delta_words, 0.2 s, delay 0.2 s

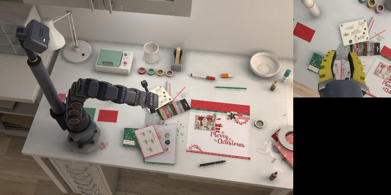R -33 1349 811, -13 88 46, 96 0 27, 33. Camera 1501, -3 85 53, 100 3 0

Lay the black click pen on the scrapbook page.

R right 62 down 16 near 61 tipaway 10 cw 2 tipleft 1 close 2
